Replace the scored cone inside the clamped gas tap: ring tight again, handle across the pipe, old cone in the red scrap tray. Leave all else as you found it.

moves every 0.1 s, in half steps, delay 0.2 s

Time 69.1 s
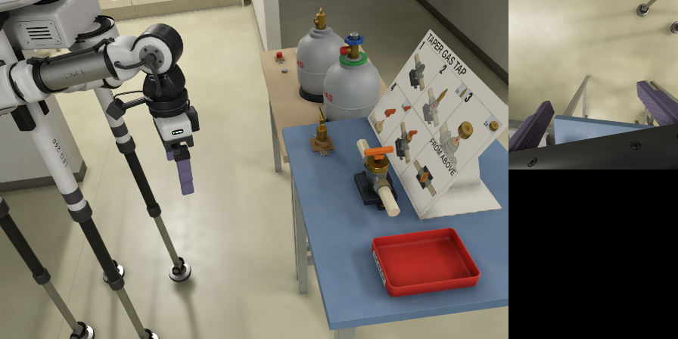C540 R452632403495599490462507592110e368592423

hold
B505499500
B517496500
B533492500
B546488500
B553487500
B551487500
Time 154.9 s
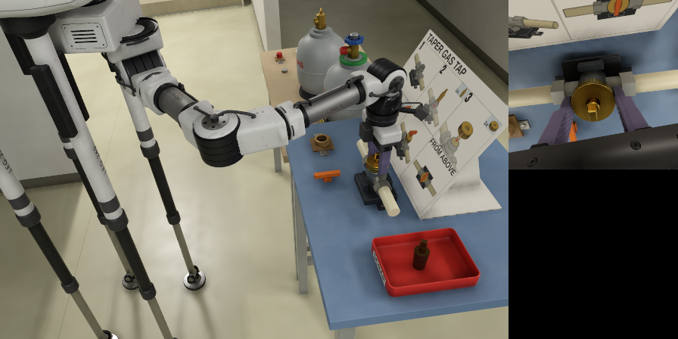C540 R554678454500600500520500402051e470627422

R501500502500620500500e497500499
R500500500502620499500
R500500500502622499500e500504500
R501500502502622499500
R501500502502622499500e500502500
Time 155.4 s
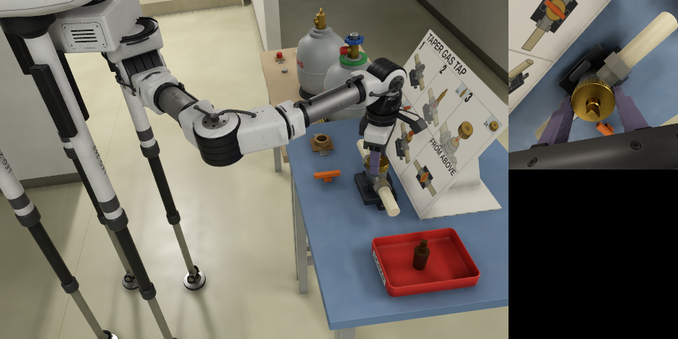C540 R554678454500600500447500415051e470626422

R501500502503622498500
R501500502503622498500e499502498
R501500502503622498500
R500500500502622496500e495502496
R500500500501622497500
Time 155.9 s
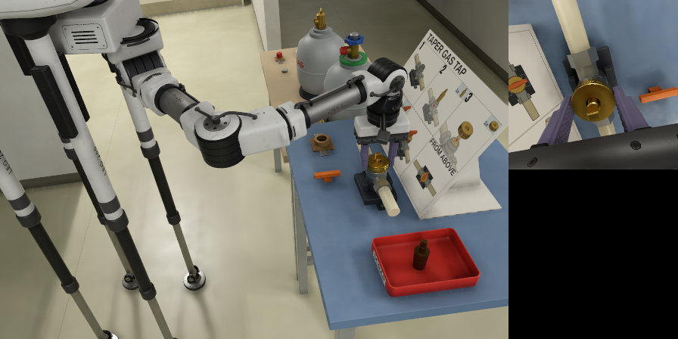C540 R554679454499600499400499496051e471627423

R500500500501622497500
R500500500501622497500e496510498
R500500500501620497500
R500500500502622499500e496502498
R500500500502622499500
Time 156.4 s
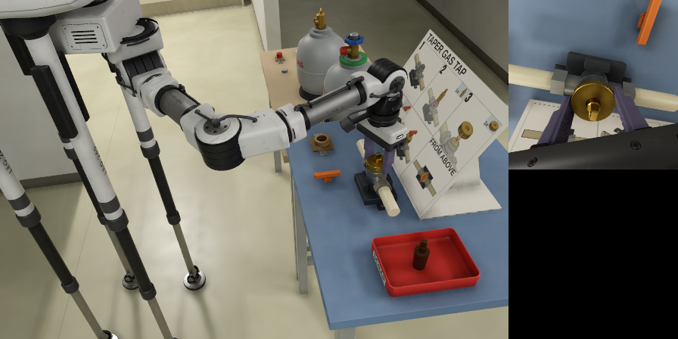C540 R555679454500600500459500591051e471629423

R498500501502622499500e500506500
R498500501502622499500
R498500501502622499500e500506500
R498500501502622499500
R498500501503622498500e503506501
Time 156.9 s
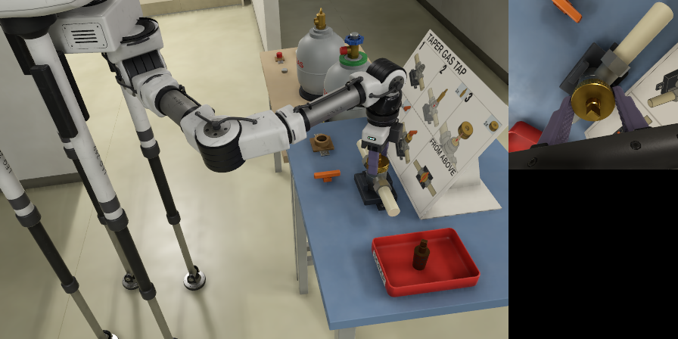C540 R555679454500600500561500579051e471631423

R498500501503622498500
R499500503503622498500e497512499
R499500503503622498500
R500500500502616496512e496508498
R500500500501588497500
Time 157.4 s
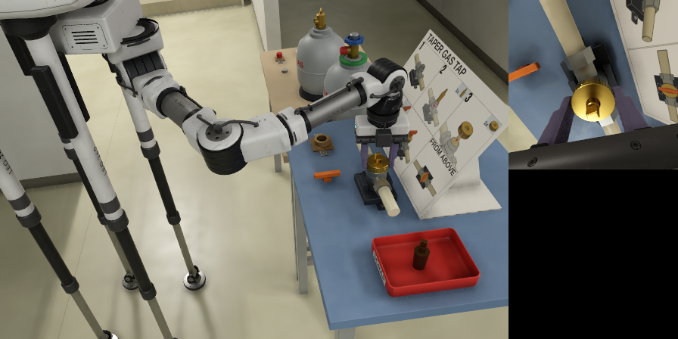C540 R555679454499600500599501483051e471633423

R500500500501554497500
R500500500501516497500
R500500500500482500500
R500500500500438500500e499494498
R500500500499402498500
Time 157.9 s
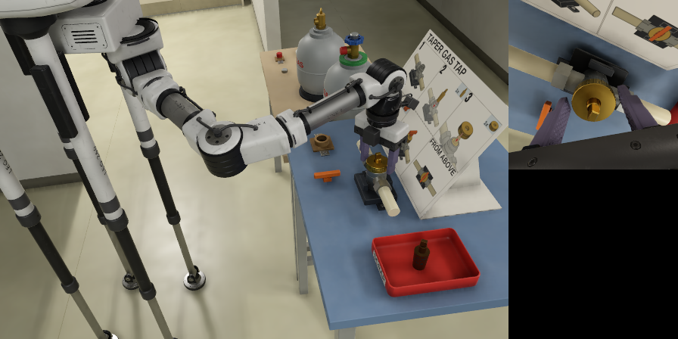C540 R554679455500600500569500427063e471634423

R500500500499384498500e498490497
R500500500498382501500
R500500500498380501500e502484499
R500500500500380500500
R500498500500380500500
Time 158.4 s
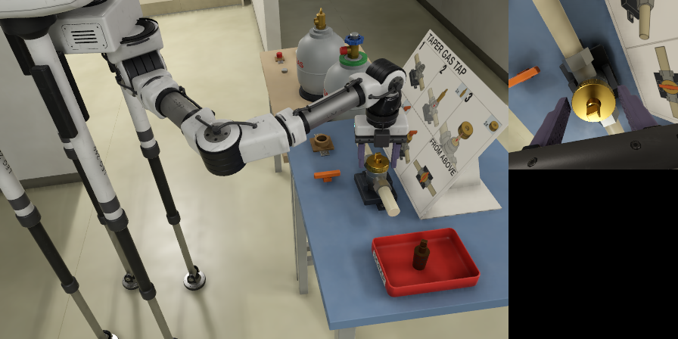C540 R554679455500600500600500499063e471633423

R500500500499382498500e499494498
R500500500497382499500
R500500500497380499500e499490498
R500500500498380501500
R500500500498380501500e503490501
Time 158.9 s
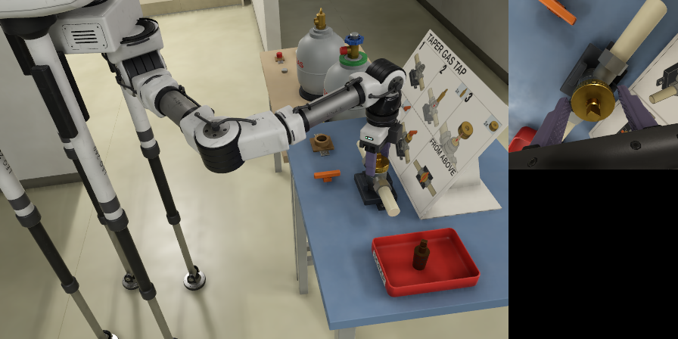C540 R554679455501600500550500587063e470630423

R500500500500380500500
R500500500500380500500e499490498
R500500500498382501500
R500500500497382499500
R500500500499380498500e499496498
